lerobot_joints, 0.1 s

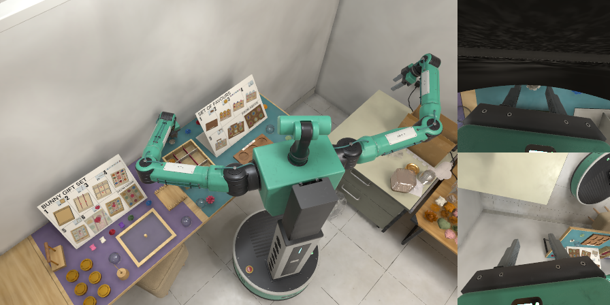R joints 87 89 -73 64 -69 95 106, 475 -751 281, 28 37 -89, -79 61 0, 62. L joints 74 66 -88 88 78 -71 45, 610 498 48, 12 5 -99, 36 -93 -1, 52. Torso joints 651. Base. Camera -562 411 1630, 53 -11 -84, -24 -97 -2
{"right_j1.pos": 86.5, "right_j2.pos": 89.1, "right_j3.pos": -73.5, "right_j4.pos": 63.8, "right_j5.pos": -69.0, "right_j6.pos": 95.0, "right_j7.pos": 105.9, "right_grip.pos": 56, "left_j1.pos": 74.0, "left_j2.pos": 66.3, "left_j3.pos": -88.5, "left_j4.pos": 88.4, "left_j5.pos": 77.9, "left_j6.pos": -71.3, "left_j7.pos": 45.5, "left_grip.pos": 47, "t1.pos": 651.3, "forward.pos": 0.0, "left.pos": 0.0, "turn_left.pos": 0.0}

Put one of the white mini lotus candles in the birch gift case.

{"right_j1.pos": 86.5, "right_j2.pos": 89.1, "right_j3.pos": -73.5, "right_j4.pos": 63.8, "right_j5.pos": -69.0, "right_j6.pos": 95.0, "right_j7.pos": 105.9, "right_grip.pos": 56, "left_j1.pos": 71.9, "left_j2.pos": 65.1, "left_j3.pos": -88.7, "left_j4.pos": 86.5, "left_j5.pos": 77.2, "left_j6.pos": -68.9, "left_j7.pos": 45.2, "left_grip.pos": 47, "t1.pos": 651.3, "forward.pos": 0.0, "left.pos": 0.0, "turn_left.pos": 0.0}
